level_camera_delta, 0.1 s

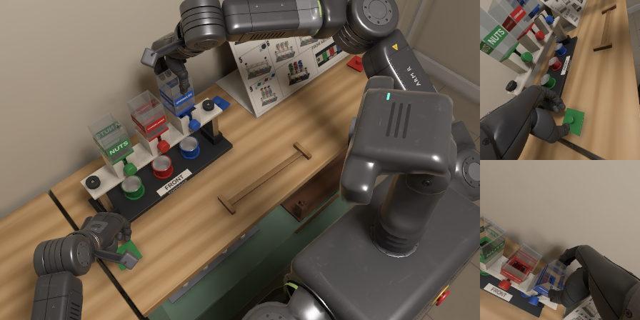R -147 623 632, 0 100 -1, -68 0 73, 49, tips 15 14 124, 23 78 125, 7 78 126, -10 43 56, -22 42 51. L -270 842 349, 0 100 0, -12 0 -99, 28, tips 15 -25 124, 24 -68 126, 6 -69 125, -9 -40 66, -21 -39 60. Base. Camera 905, -1 83 56, 100 1 0

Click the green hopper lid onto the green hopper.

R501500500500500500486t501521497i499489498m499489497r500500500l500500500 L501500500500500500499t500500500i500501500m500500500r500500500l500500500 B500500500
